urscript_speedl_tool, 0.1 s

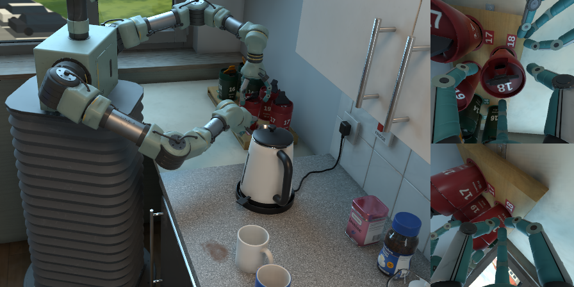R 172 888 1657, 33 56 76, -91 41 9, 11, tips 0 -14 147, 11 7 147, -11 7 147. L 190 818 1749, 1 100 0, -58 0 -81, 94, tips 0 55 146, 48 -28 147, -47 -27 147. Base. Camera 1827, 3 51 86, 100 -6 0

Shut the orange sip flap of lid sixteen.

speedl(in_tool([0.000, 0.000, 0.000, 0.00, 0.00, 0.00]), a=5) # right
rq_move(236) # right
set_thumb([0.000, 0.000, 0.000]) # right
set_index([0.000, 0.000, 0.000]) # right
set_middle([0.000, 0.000, 0.000]) # right
speedl(in_tool([-0.012, 0.009, -0.152, 0.00, 0.00, 0.00]), a=5) # left
rq_move(101) # left
set_thumb([0.000, 0.000, 0.000]) # left
set_index([-0.018, 0.015, 0.000]) # left
set_middle([0.018, 0.007, 0.000]) # left
set_base([0.000, 0.000, 0.00])
